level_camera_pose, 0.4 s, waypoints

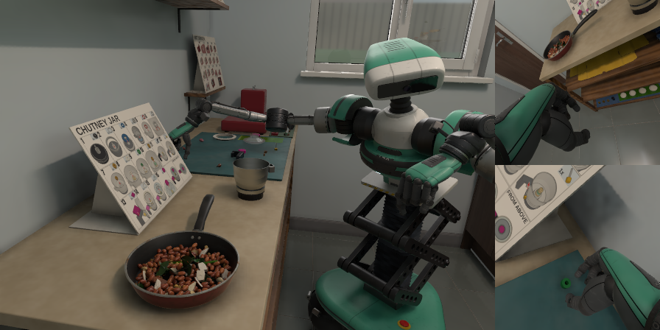R -259 401 1282, 0 100 -1, -94 0 -34, 19, tips 15 23 124, 15 71 126, 6 43 74, -10 40 66, -21 39 60. L 388 331 707, 0 100 0, 98 0 18, 22, tips 15 -21 124, 15 -73 126, 6 -43 74, -10 -40 66, -21 -39 59. Base. Camera 1244, 1 32 95, 100 -3 0
R435600570500600499406500466019t500500500i500500500m500500500r500500500l500500500 L597583427500600500598500518022t500500500i500500500m500500500r500500500l500500500 B500500500

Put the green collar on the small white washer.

R435604568i499500500 L597583427500600500598500518023i501500500l500499499
